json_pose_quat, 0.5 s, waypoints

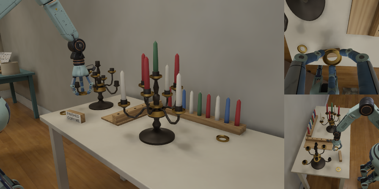R 466 -35 879, 2 -1 -100, -44 -90 0, 48, tips 0 -29 146, 28 16 146, -29 17 146. Base. Camera -96 -1118 1172, 66 70 -26, 72 -69 -3
{"arm": {"position": [0.466, -0.035, 0.879], "rotation": [0.001, 0.974, -0.227, 0.013], "gripper": 0.048, "thumb": [0.000, -0.029, 0.146], "index": [0.028, 0.016, 0.146], "middle": [-0.029, 0.017, 0.146]}, "base": [0.000, 0.000, 0.000]}

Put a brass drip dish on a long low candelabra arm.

{"arm": {"position": [0.486, 0.032, 0.937], "rotation": [-0.004, 0.983, -0.180, 0.020], "gripper": 0.033, "thumb": [0.000, -0.023, 0.145], "index": [0.020, 0.011, 0.144], "middle": [-0.022, 0.011, 0.144]}}
